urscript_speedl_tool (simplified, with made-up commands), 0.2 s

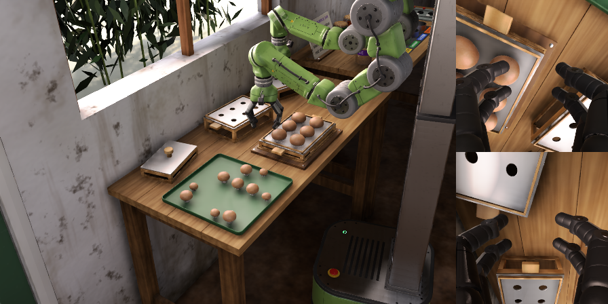R 168 848 1890, 1 100 0, 76 0 -65, 57, tips 18 -36 146, 18 36 146, -18 36 146, -18 -36 146. L 86 851 1519, 1 100 -1, -98 2 21, 56, tips 18 36 146, 18 -36 146, -18 -36 146, -18 36 146. Base. Camera 960, -3 54 84, 100 5 0

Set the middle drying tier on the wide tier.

right: speedl(in_tool([-0.213, -0.007, 0.023, 0.00, -0.01, 0.07]), a=5)
right: rq_move(139)
right: set_thumb([0.000, 0.000, 0.000])
right: set_index([0.000, 0.000, 0.000])
right: set_middle([0.000, 0.000, 0.000])
right: set_ring([0.000, 0.000, 0.000])
left: speedl(in_tool([-0.032, 0.227, 0.011, 0.00, 0.03, 0.58]), a=5)
left: rq_move(141)
left: set_thumb([0.000, 0.000, 0.000])
left: set_index([0.000, 0.000, 0.000])
left: set_middle([0.000, 0.000, 0.000])
left: set_ring([0.000, 0.000, 0.000])
set_base([0.000, 0.000, 0.00])
